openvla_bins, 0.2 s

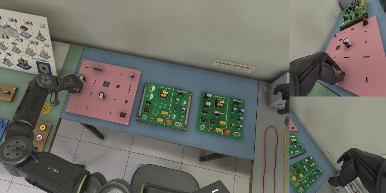R 399 15 683, 0 32 95, -4 -95 32, 29, tips 13 10 104, 12 68 105, 6 37 63, -8 34 56, -18 32 50. L -303 -28 1040, 0 32 95, -84 51 -17, 3, tips 12 -27 104, 13 -50 106, 5 -36 62, -8 -34 55, -18 -33 50. Base. Camera 1009, 0 -32 -95

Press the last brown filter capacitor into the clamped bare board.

128 128 128 128 128 128 93 128 128 128 128 128 128 128 128 128 128 128 128 128 128 128 128 128 128 128 128 128 0 129 127 127 129 129 127 128 128 128 128 128 128 128 128 128 128 128 128
